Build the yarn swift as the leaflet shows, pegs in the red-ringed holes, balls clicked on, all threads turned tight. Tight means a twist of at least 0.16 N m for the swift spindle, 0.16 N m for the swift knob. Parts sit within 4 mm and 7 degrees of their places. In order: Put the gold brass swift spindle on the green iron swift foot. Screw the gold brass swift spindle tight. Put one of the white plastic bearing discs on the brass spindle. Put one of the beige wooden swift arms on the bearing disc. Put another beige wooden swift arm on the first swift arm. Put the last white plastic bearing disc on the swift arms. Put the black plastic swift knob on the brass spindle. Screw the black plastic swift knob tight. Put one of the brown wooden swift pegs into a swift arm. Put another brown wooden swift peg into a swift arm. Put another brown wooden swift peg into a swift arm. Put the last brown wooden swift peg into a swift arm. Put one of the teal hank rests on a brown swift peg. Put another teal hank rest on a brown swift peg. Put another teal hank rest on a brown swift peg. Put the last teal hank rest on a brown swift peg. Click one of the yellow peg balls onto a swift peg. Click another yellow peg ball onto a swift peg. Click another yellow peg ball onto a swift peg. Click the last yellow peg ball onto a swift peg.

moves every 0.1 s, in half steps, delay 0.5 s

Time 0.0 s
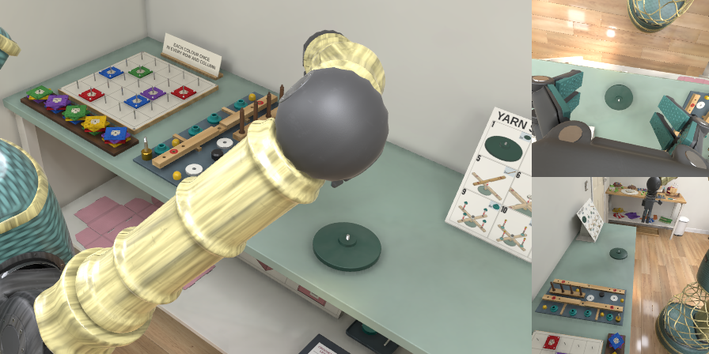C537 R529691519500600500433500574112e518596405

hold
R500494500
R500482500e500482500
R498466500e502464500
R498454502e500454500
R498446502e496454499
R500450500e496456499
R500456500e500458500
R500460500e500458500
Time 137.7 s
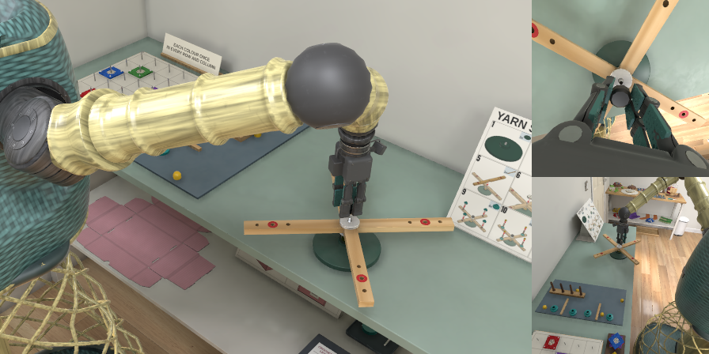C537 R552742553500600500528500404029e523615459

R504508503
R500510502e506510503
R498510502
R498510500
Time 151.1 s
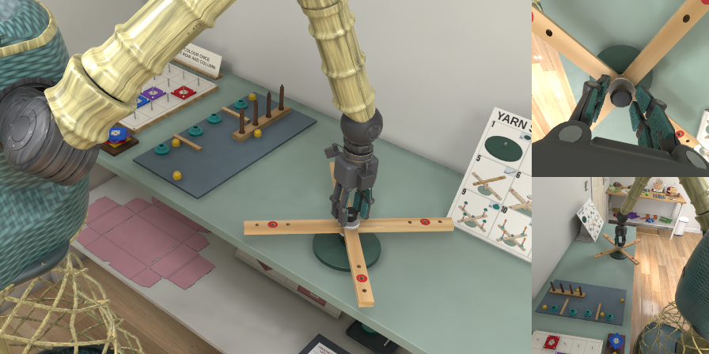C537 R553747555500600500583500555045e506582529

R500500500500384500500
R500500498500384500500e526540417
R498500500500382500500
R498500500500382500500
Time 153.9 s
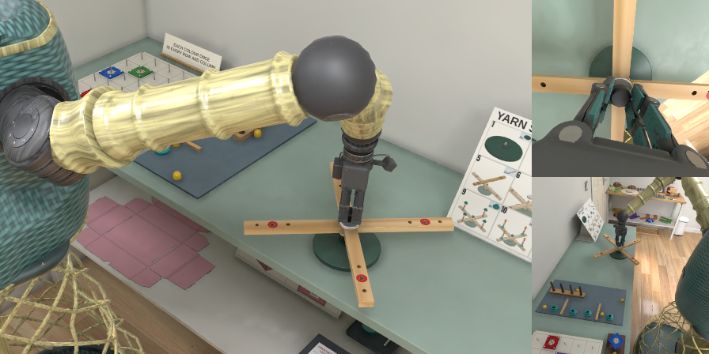C537 R554747554500600500482500402030e525615464

R496500499498608500500
R496500499498608500500
R496500499498608500500e487460551
R496500497498610502500
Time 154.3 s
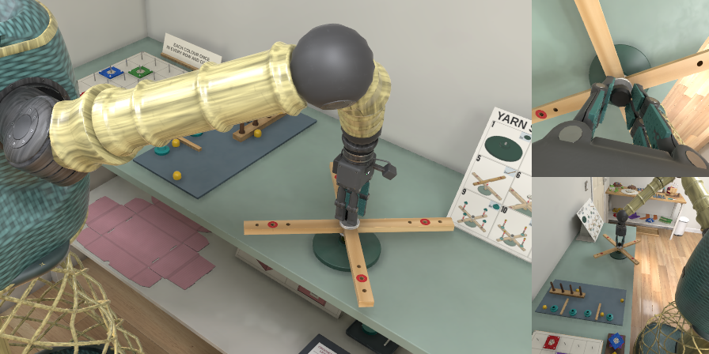C537 R554747554500600500438500422030e524612467

R496500497498614502500
R496500497498616502500e482456572
R496500499498620502500e479460574
R496500499498618502500
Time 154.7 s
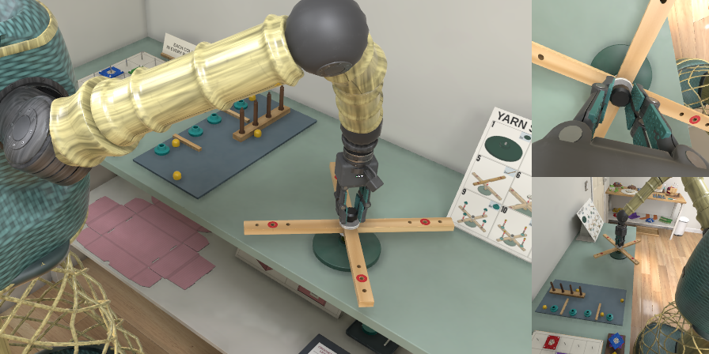C537 R554747554501600500400501502030e522602478

R496500499498618502500e474464581
R496500499498618502500
R496500499498618500500e474474581
R496500499498618500500
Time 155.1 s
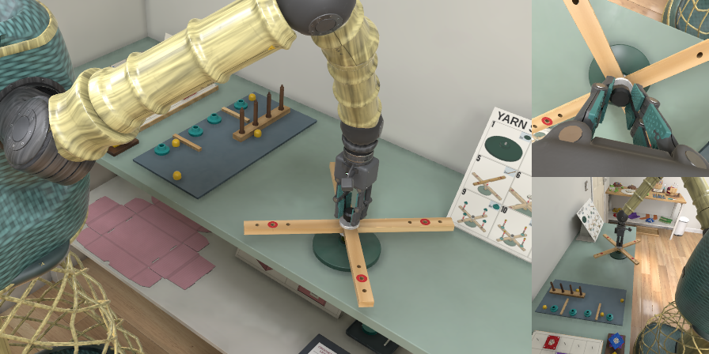C537 R554747554500600501429500571030e519595489

R496500499500598502500
R496500499498566502500
R496500499498546500500
R496500499500540500500
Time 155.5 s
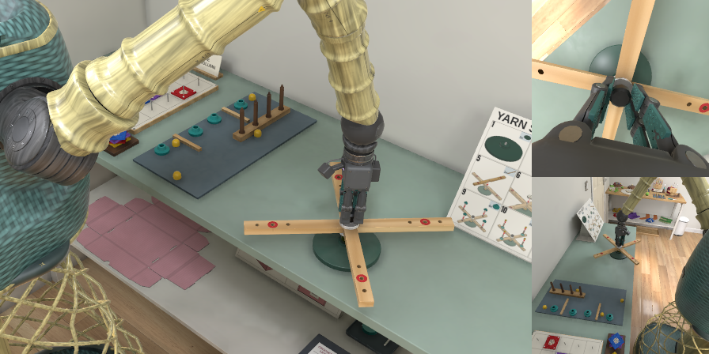C537 R554747554500600500521500598030e512586510

R496500499498538502500
R496500499498538502500
R496500499500560500500
R496500499498592500500e480496552
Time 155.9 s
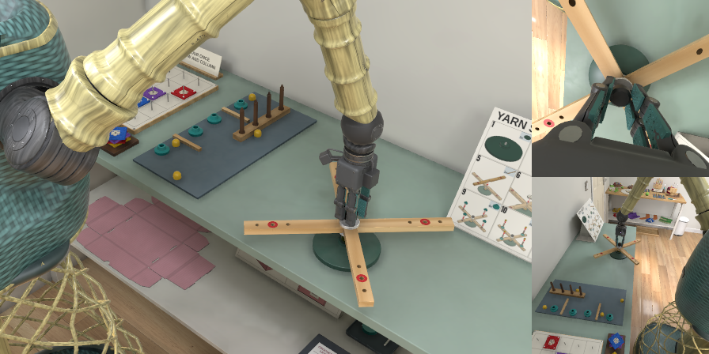C537 R554747555500600500568499573030e509583520

R496500499498612502500
R496500499500616500500
R496500499498586500500
R498500500498540502500
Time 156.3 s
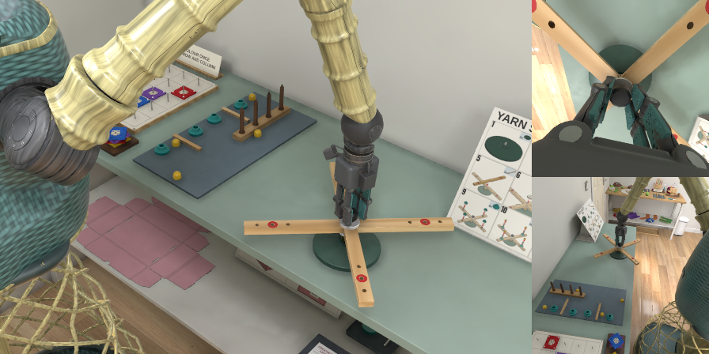C537 R554747554500600501587499548030e507582525

hold
hold
R498500500500498500515
hold
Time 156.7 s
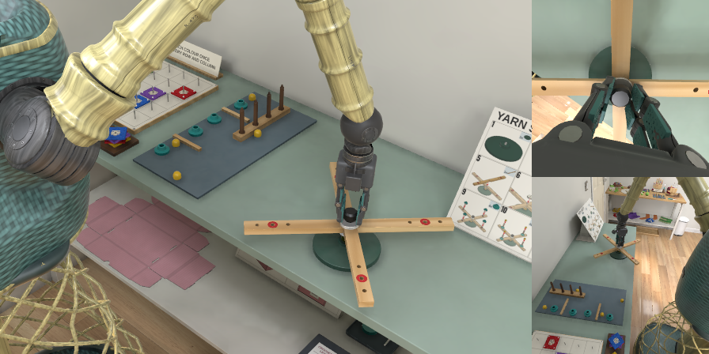C537 R553747555501600501596500471030e503582537

hold
hold
R500498500500488500500
R498498500500446500500
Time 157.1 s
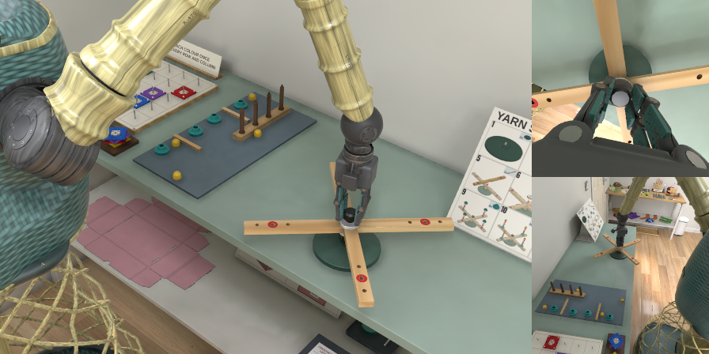C537 R553747555501600501592500462029e501582540

R498500500500404500500
R500500500500386502500e527502435
R500500502500382502500
R500500502500382500500e526508429
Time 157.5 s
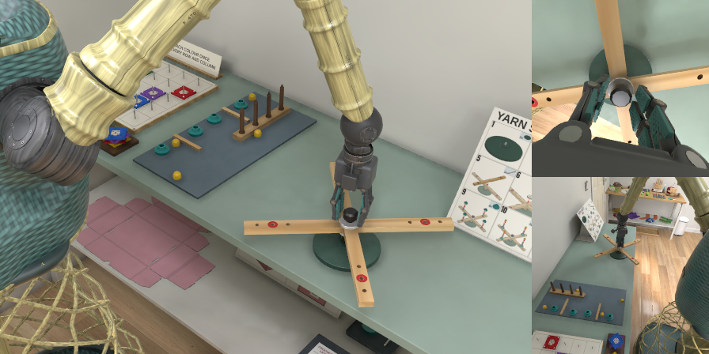C537 R553748554500600500593500463045e501582540

R498500502500384500500
R498498500500384500500
R500498500502382500500e528520419
R500500500502382500500
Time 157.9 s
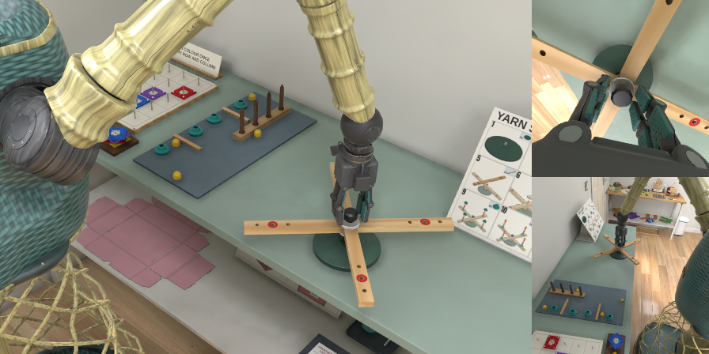C537 R553747554500600500590500544045e506582527

R500500500500384500500e530530415
R500500502500384500500
R500500502500384500500
R498500500500384500500e524544421
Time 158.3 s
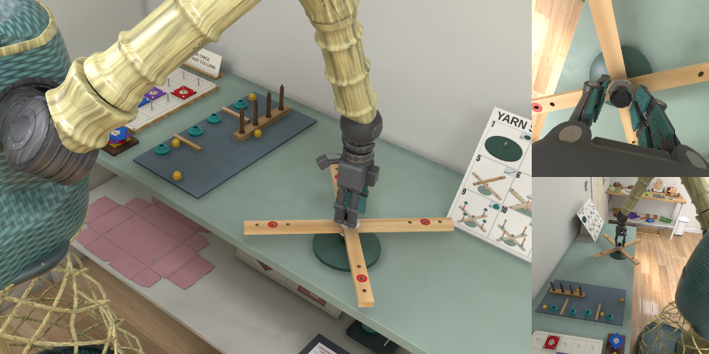C537 R553747554500600500522500598045e512585511

R498500500500384500500
R498500500500386500500
R500500502500388500500e517544438
R498500502500388502500
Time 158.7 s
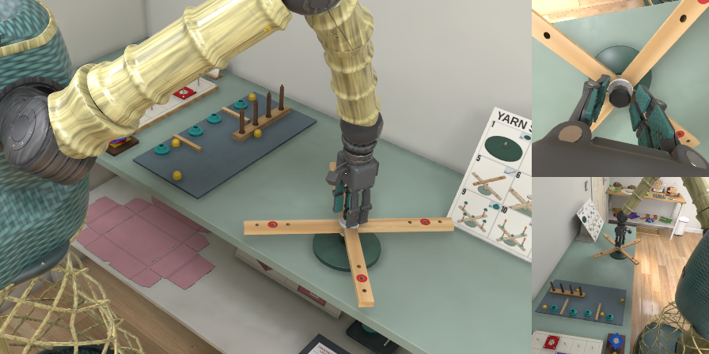C537 R553748554500600500438500578045e518593494

R498500500500392502500
R500498500502394500500e510536457
R498500502502394500500
R498500500500394500500e509536465
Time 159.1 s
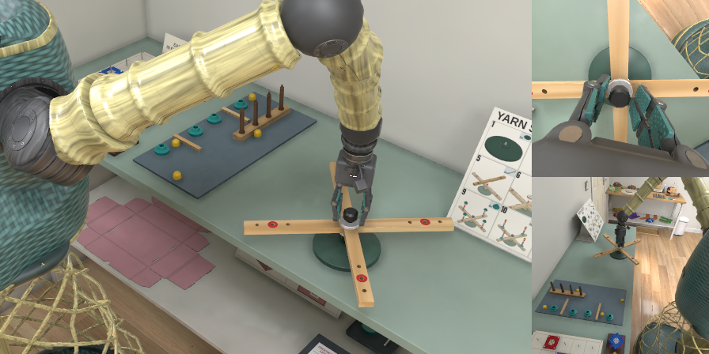C537 R553748554501600500400501503045e522602479

R500500500500394500500
R500500500500412500500
R498500502500454500500
R498498502500486500500
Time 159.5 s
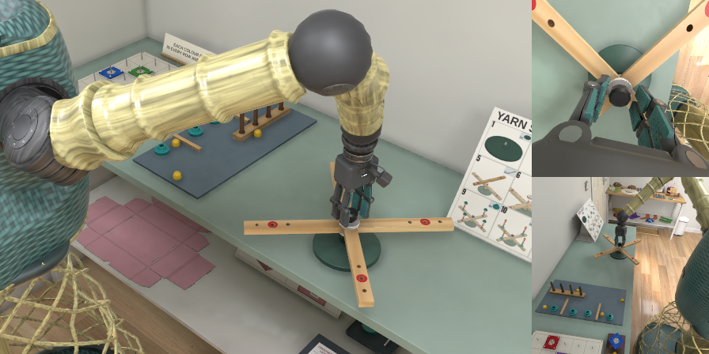C537 R553748554500600500422500437045e524609471

hold
hold
R500500502502502500460
R500500502500500500460
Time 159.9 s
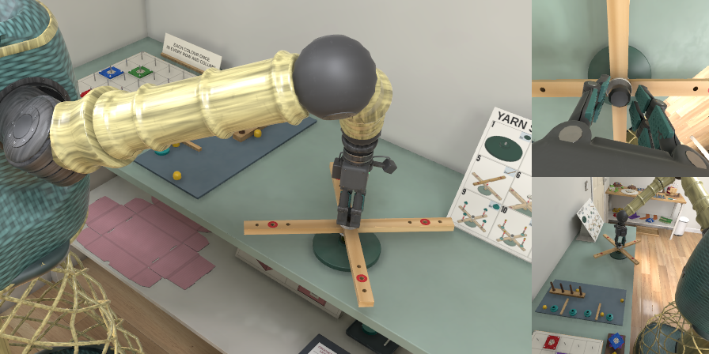C537 R553748554500600500480500402045e525615465

R498498500500500500461
R498498500e499504492
R498498500500516500500
R498498500500556500500e498486514
